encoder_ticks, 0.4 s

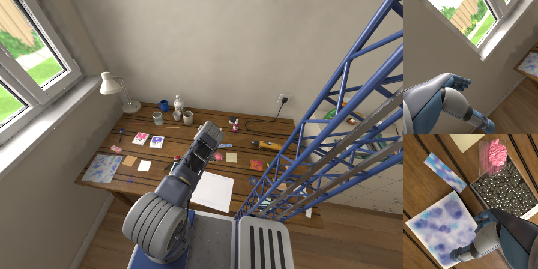R joints 107 94 27 55 117 -18 30, 154 -814 45, 6 -86 -50, -4 50 -87, 47, tips 12 -1 104, 12 81 105, 5 36 62, -8 34 56. L joints -7 7 31 106 -38 43 59, 623 -100 596, 0 0 -100, -100 0 0, 81, tips 13 10 103, 18 -89 104, 3 -89 105, -11 -90 102. Torso joints 727. Camera 75 -77 963, 11 -63 -77, -99 -17 0
3264,3115,2353,2675,3384,1839,2393,47,12,-1,104,12,81,105,5,36,62,-8,34,56,1972,2129,2402,3255,1617,2535,2721,81,13,10,103,18,-89,104,3,-89,105,-11,-90,102,727

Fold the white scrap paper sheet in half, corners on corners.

3233,3049,2241,2796,3356,1935,2527,47,12,-2,104,12,81,105,5,36,62,-9,34,55,1972,2130,2402,3255,1617,2535,2721,81,13,10,103,18,-89,104,3,-89,105,-11,-90,102,727
